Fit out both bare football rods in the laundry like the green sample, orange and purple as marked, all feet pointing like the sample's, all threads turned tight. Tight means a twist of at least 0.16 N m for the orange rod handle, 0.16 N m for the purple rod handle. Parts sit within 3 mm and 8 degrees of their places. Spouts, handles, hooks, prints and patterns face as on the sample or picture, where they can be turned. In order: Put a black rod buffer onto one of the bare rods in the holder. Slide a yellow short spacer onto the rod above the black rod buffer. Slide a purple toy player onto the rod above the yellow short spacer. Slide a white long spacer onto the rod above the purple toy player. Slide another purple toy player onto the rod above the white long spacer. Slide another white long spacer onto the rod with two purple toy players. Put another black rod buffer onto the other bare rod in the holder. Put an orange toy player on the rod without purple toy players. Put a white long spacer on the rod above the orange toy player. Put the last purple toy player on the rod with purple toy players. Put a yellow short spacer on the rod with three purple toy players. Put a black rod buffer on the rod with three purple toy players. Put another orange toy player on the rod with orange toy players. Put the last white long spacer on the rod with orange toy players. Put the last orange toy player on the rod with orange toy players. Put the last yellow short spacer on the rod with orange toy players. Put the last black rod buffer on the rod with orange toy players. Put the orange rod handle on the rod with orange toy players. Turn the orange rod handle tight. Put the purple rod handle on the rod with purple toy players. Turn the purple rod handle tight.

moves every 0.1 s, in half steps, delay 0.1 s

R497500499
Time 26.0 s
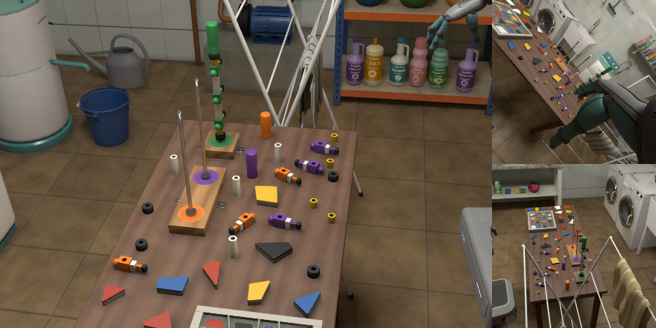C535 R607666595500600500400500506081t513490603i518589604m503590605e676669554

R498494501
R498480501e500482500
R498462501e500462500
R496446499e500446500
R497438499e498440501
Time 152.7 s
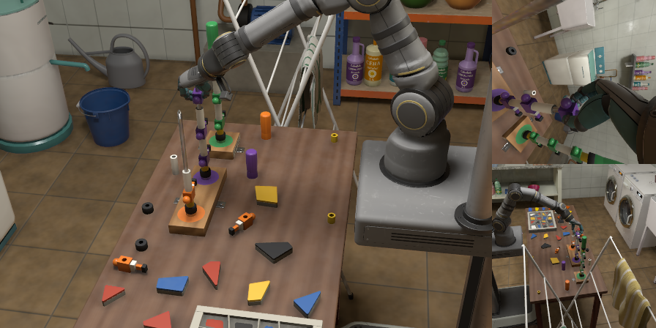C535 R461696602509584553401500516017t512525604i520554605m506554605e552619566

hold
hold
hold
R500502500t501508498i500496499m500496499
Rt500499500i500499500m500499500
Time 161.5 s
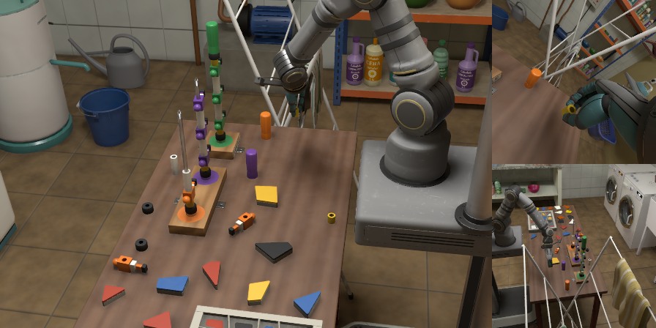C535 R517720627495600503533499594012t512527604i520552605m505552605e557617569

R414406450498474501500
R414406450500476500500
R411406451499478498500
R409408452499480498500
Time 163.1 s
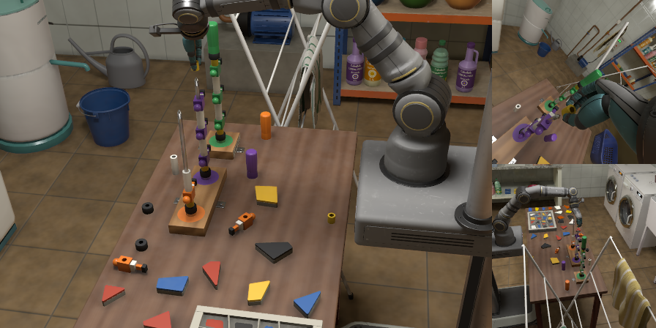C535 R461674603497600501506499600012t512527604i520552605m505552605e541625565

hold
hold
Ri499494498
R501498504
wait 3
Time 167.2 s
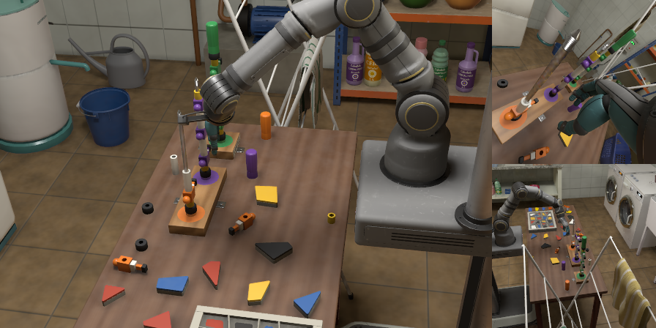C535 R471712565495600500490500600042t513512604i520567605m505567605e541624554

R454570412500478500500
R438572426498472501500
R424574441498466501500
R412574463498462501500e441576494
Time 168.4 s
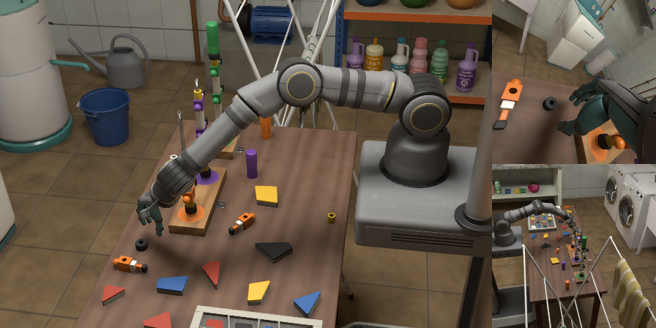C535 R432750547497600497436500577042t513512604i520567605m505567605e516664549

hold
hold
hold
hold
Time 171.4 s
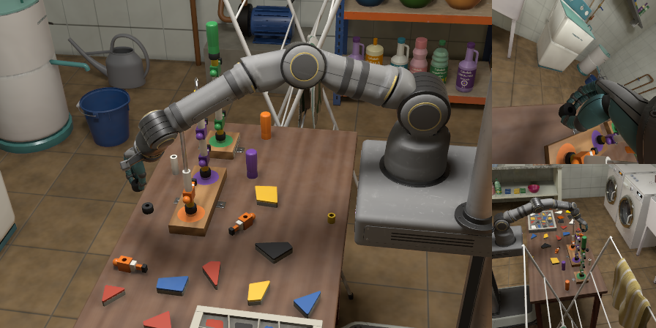C535 R428719559496600498447500585020t513523604i521556605m505555605e520650555

R533390569500512500500
R539394574500510500500
R548402577
R553408579499504498500
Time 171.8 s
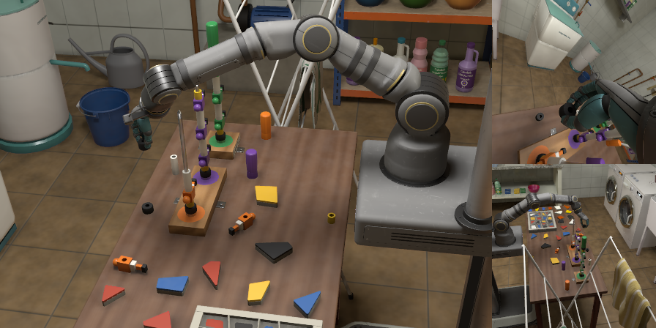C535 R435700572496600498452500588020t513523604i521556605m505555605e528638561

R563416583
R566420586
R570424587502502499500e571446530
R572428586
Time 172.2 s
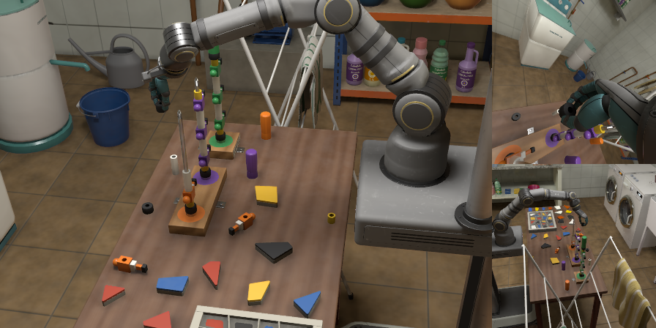C535 R446685587496600498453500588020t513523604i521556605m505555605e540627566

R573436583501504497500
R572442578
R558454561
R543468543500502500500
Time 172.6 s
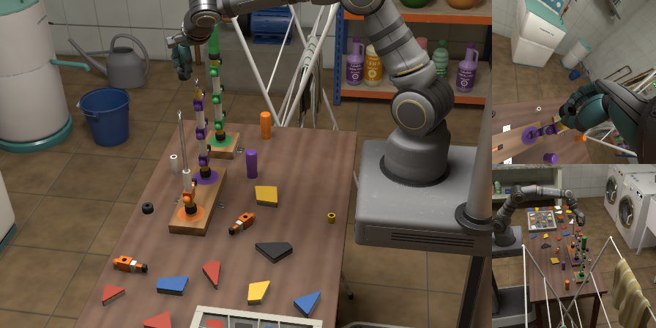C535 R458675601497600498455500589020t513523604i521556605m505555605e552620568

R524482524
hold
hold
hold
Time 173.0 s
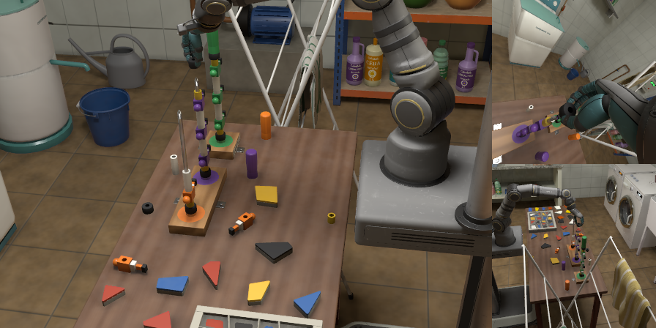C535 R462672603496600499455500589020t513523604i521556605m505555605e554618568

R500518500497500503500
R502534499494500508500
R504542499494500508500
R502536499496500508500
R500530500
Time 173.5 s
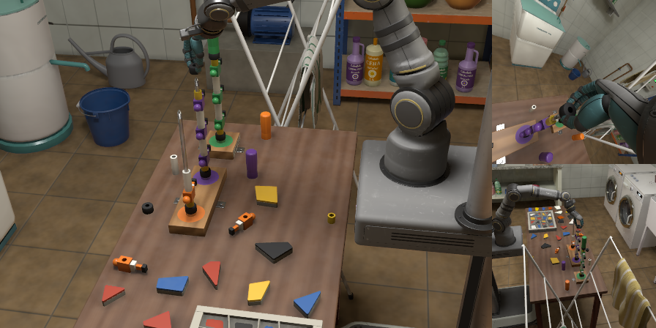C535 R462677603493600496455500589020t513523604i521556605m505555605e555618568

R500528500
R500532500
R500536500
R500536500
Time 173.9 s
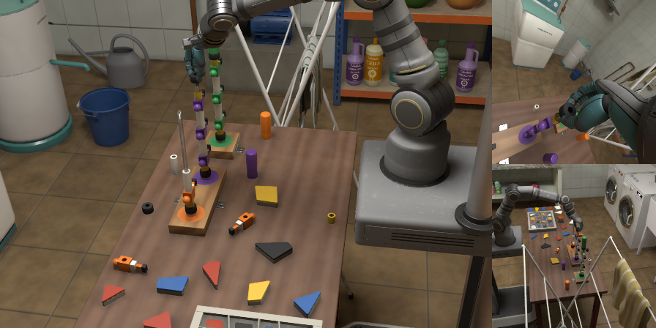C535 R462683603491600495455500589020t513523604i521556605m505555605e555618568

R500532500
hold
R501510502
hold
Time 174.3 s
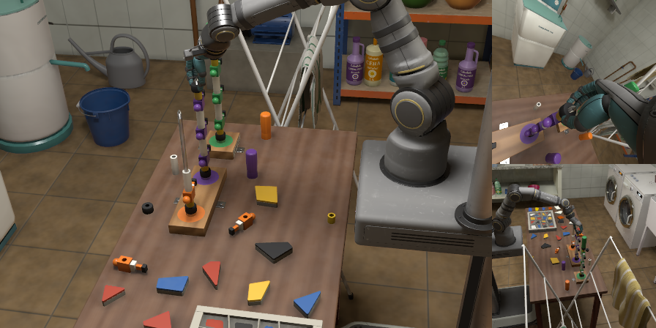C535 R462688603491600495455500589020t513523604i521556605m505555605e554619569

hold
Rt501507499i499496499m500497500
Rt500502500i500498500m500499500
R503500501t500499500i500501500m500501500
R506500504t500499500
R516492510t500498500i500502500m500502500
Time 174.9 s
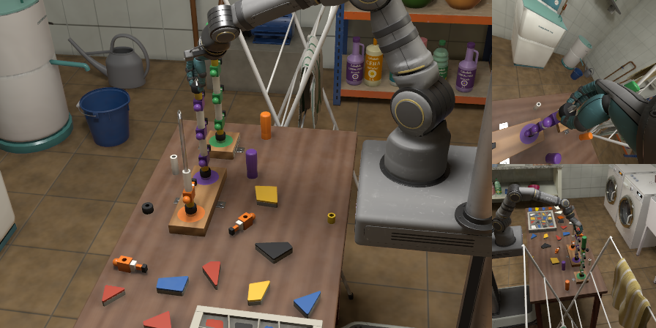C535 R462688603491600495455500589022t513522604i521556605m505556605e554619569

R525484513500498500500t500498500i500503500m500503500
R535474516502490499500t500495500i500506500m500506500
R539468517503478497500t500494500i500506500m500506500
R538468513503466495500m500505500
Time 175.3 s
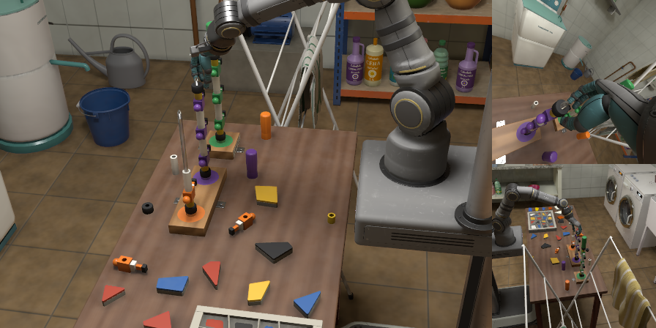C535 R467686605492600496452500588030t513518604i521561605m506560605e559616567

R532472508502460493500i499502500
R525480505504456492500
R519482500506456494500
R518486496506454494500
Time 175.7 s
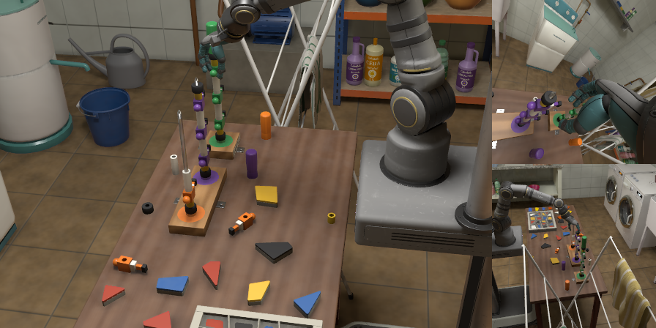C535 R472681607496600496435500576037t513515604i520564605m506564605e564614565

R516488493506454494500
R516490493505454496500
R518494490505454496500
R517496486507456496500
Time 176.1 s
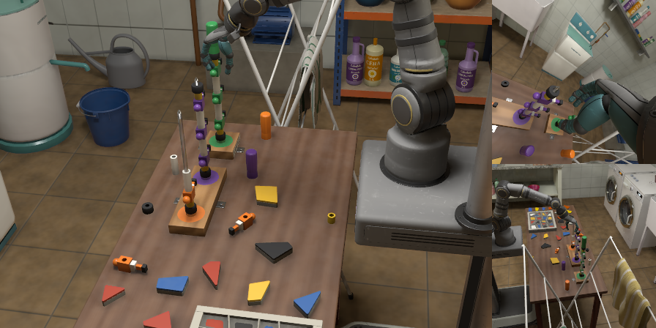C535 R476679605500600500415500552037t513515604i520564605m506564605e569612563

R518498484507454496500
R518502479507454496500
R518504479508454498500
R519508475508454498500
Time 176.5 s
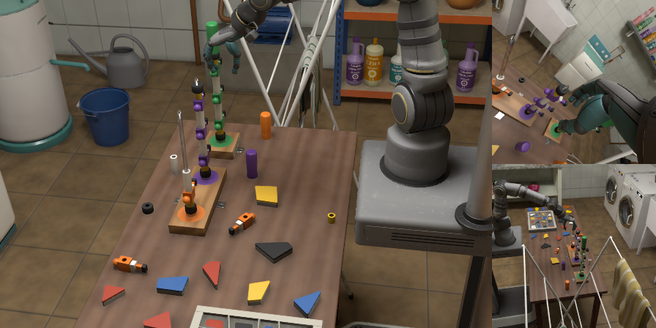C535 R479679602502600505404500527037t513515604i520564605m506564605e572612561

R519510473508454499500
R518514471506454500500
R518518471506454500500
R515522470506454500500
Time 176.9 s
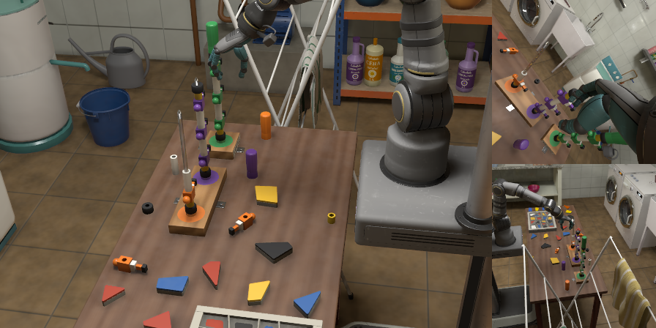C535 R483681598500600510400500499037t513515604i520564605m506564605e573611558

R513524470506454500500
R513526468506454500500
R511528469507454502500
R509530470507456502500
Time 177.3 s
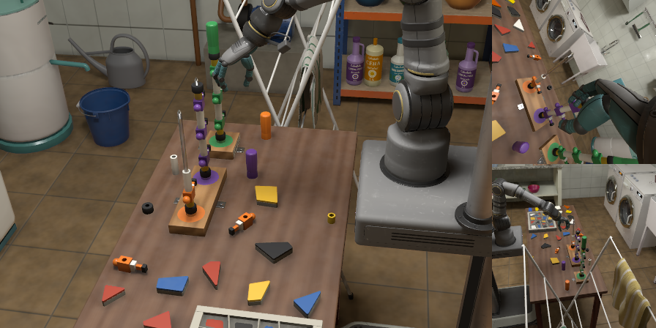C535 R485685593497599513403500474037t513515604i520564605m506564605e573611558

R507532470505456503500e503504528
R505534471505454503500
R504534473505454503500
R502536474505454503500
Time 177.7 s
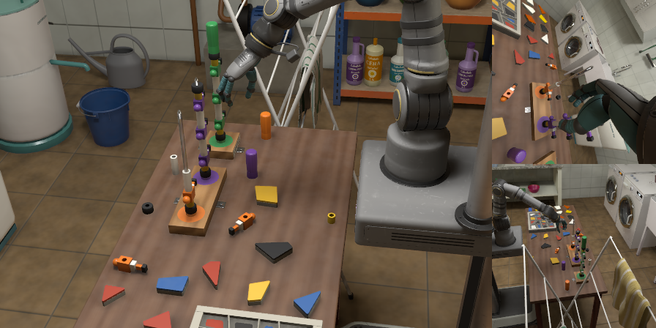C535 R486691587491598515416500446037t513515604i520564605m506564605e574612564

R500536475503454503500
R499536477504454505500
R499538477504456505500
R499540477504456505500
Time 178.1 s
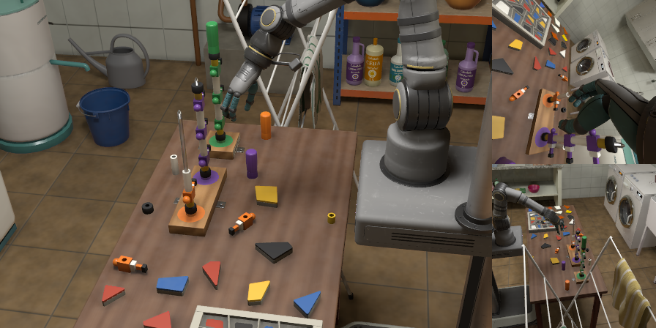C535 R486697582484598514435500424037t513515604i520564605m506564605e573615573

R497540478503456503500
R498540480501454504500
R498542482502454506500
R499544484502454506500
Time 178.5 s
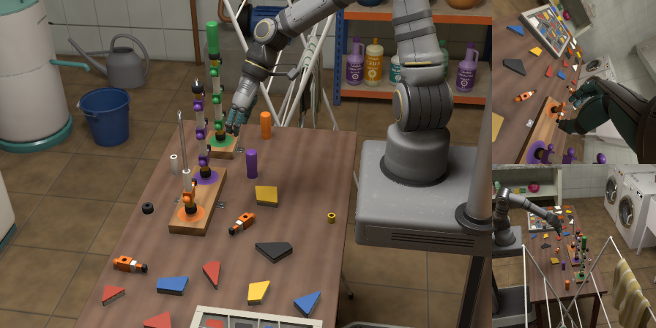C535 R486705578478597510458500409037t513515604i520564605m506564605e569620583

R499544484502456506500
R499546484502456506500
R499548484502456506500
R501548483500454506500
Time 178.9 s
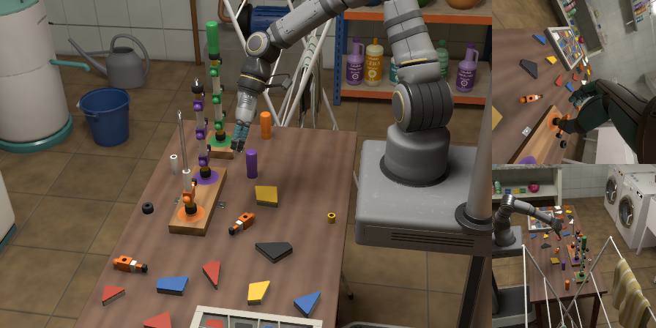C535 R486713575472596504485500401037t513515604i520564605m506564605e565627591

R501550485499454504500
R504552486499456504500
R505554488500456506500
R505554488500456506500
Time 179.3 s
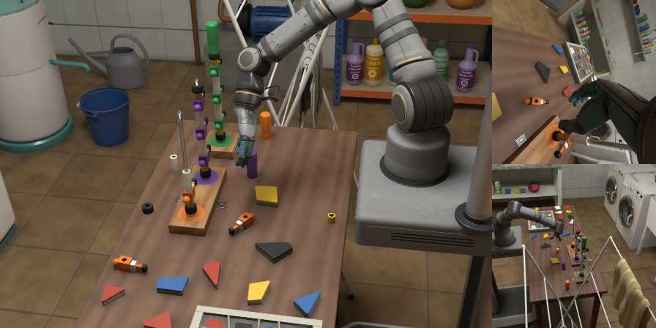C535 R486722572469595496513500401037t513515604i520564605m506564605e559635597

R506556487498454507500
R507558489497454505500
R509560489497456505500
R511562490497456505500
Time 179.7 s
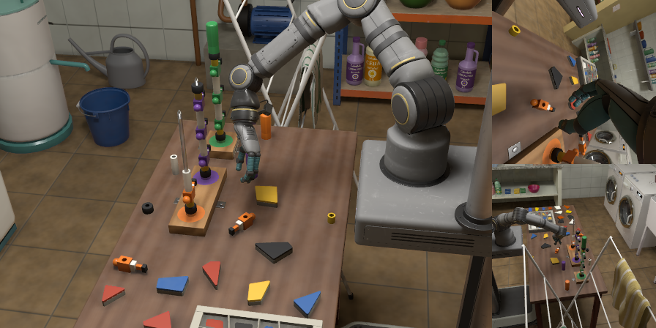C535 R487732569468593485540499408037t513515604i520564605m506564605e552644601

R513564489497456505500
R514562491497456505500
R514560491497460505500
R511548494499468503500
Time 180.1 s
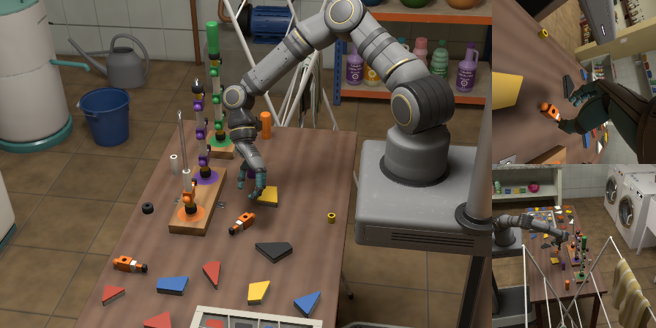C535 R489742568470592476561499420037t513515604i520564605m506564605e548651602

R510536497499476503500
R506520498
hold
hold
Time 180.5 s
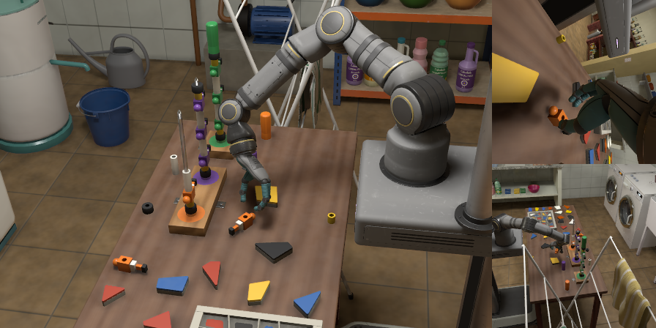C535 R491750566473591470573500432037t513515604i520564605m506564605e544657602

hold
R487518487
R476538476
R476548476
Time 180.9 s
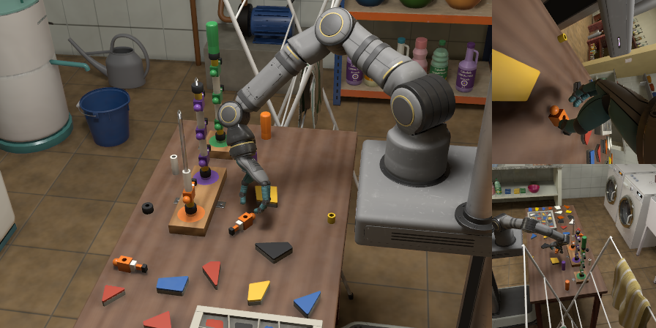C535 R489753564472591470573500432037t513515604i520564605m506564605e542660601

R484542484
R494524494
hold
R500502500
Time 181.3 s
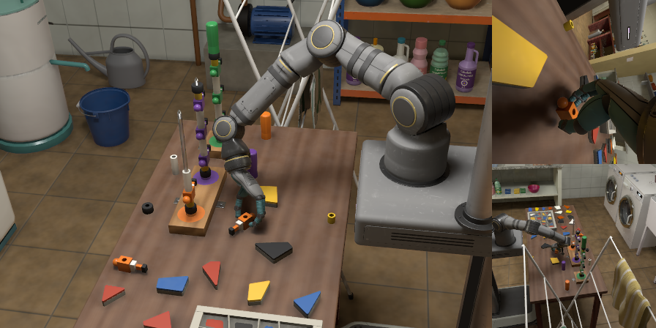C535 R487758562473591470573500432037t513515604i520564605m506564605e539664600

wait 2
Rt500503500i500497500m500498500
Rt500509500i500491500m500492500
R500498500500498500500t500512500i500488500m500489500
Rt500512500i500487500m500489500
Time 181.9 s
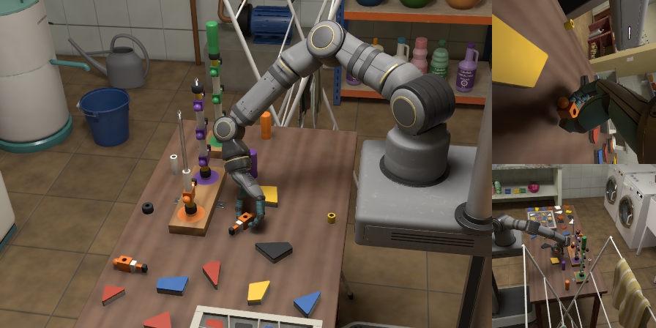C535 R487758562472591470573500432023t513521605i520557606m506558605e539664600

Rt500502500i500498500m500499500
Rt501506498i500498499m500499499
Rt502513495i499495497m499497497
R498496501t502517494i499492497m499493497
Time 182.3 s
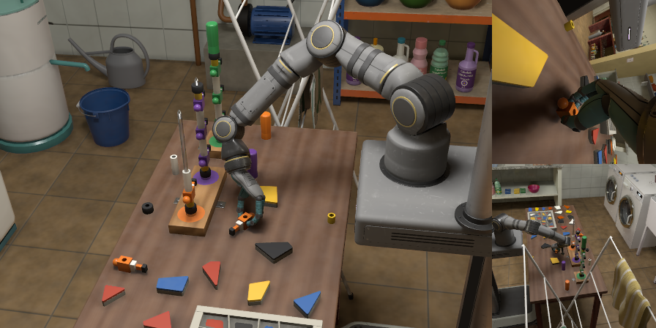C535 R487758562473591470574500432018t513525604i520555606m506555605e539664600

R497476499500504500500
R494450496500510500500i498490497m500492497
R489424487502522499500
R485410480501534497500
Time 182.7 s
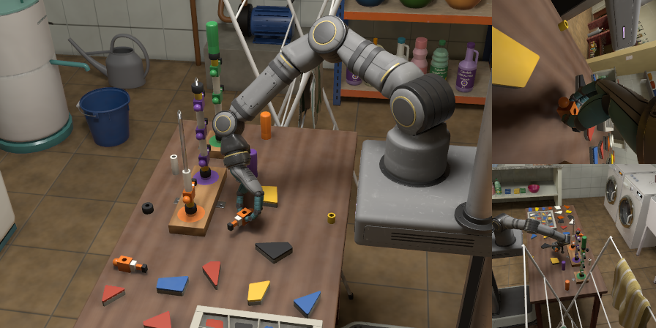C535 R486751562471592472570500428017t513525604i520554605m505555604e541659600

R479410473499542498500m500493498
R476420472499544498500
R474430471500544500500
R473434469500544500500
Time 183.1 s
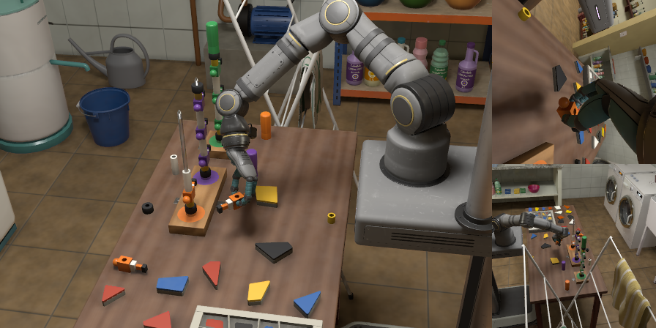C535 R482736557466592481549500413017t513525604i519554605m506554605e546647599

R471438469500546500500
R469440468499546498500
R465440465500546500500
R463440464500544500500
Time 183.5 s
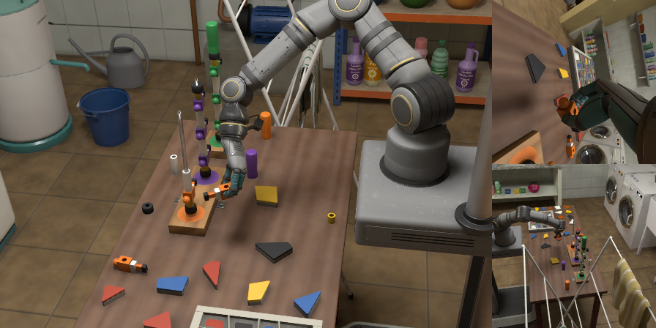C535 R477727552463592490525500403017t513525604i519554605m506554605e549640596

R460438462500544500500
R457438464498544501500
R455436464499544503500
R452436467499546503500
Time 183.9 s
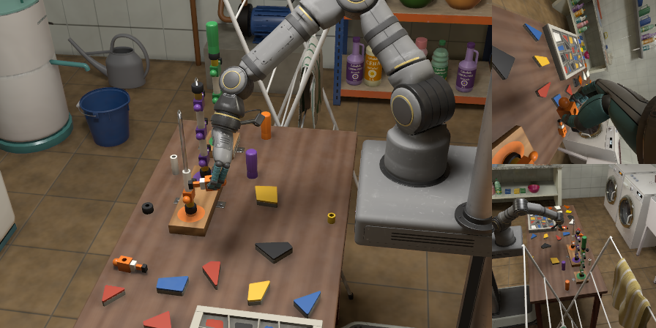C535 R469714545461592502495500400017t513525604i519554605m506554605e551630587

R450436470501546502500
R450436476501546502500
R451436486501544504500
R454436494501544504500
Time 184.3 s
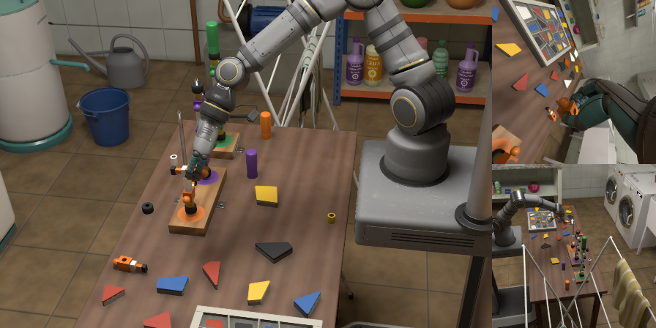C535 R461703541463592514467501406017t513525604i519554605m506554605e552623576

R458436505501544504500
R461436515501546502500
R466438526501546502500
R471440535501546502500
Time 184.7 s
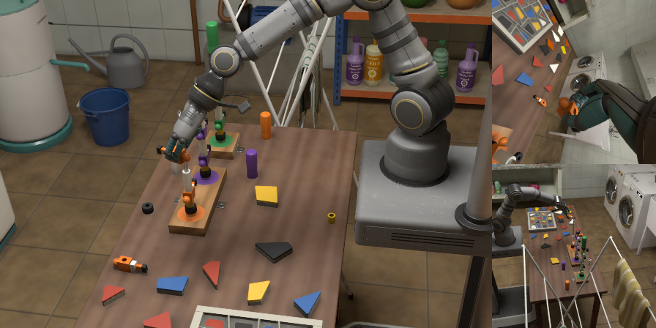C535 R454692543467591524442501418017t513525604i519554605m506554605e553618565

R477444539501544502500
R482448542501544502500
R486456542501546502500
R490460541500546500500
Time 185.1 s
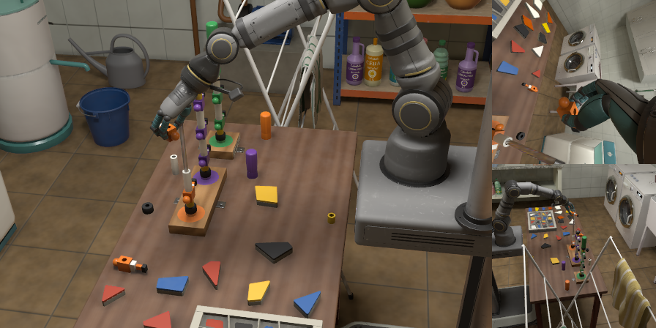C535 R450683550474591533422500437017t513525604i519554605m506554605e556616558

R494466540500546500500
R497470537500546500500
R501474535500546500500
R502476533500546500500
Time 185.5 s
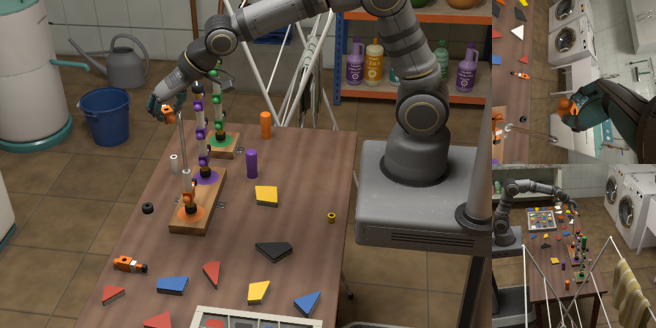C535 R450677557484591538408500461017t513525604i519554605m506554605e556615553

R504480530500546500500
R507484527500546500500
R508488525500546500500
R510490524500546500500
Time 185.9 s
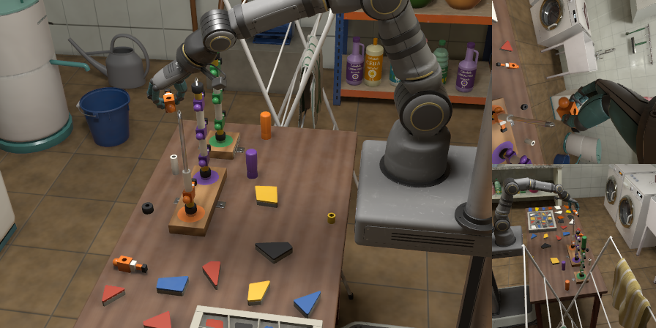C535 R451674562496591541401500488017t513525604i519554605m506554605e556615551

R509492522500544500500
R510494518498540501500
R508496512498532501500
R508496510500524500500t500515495i500491497m499492497
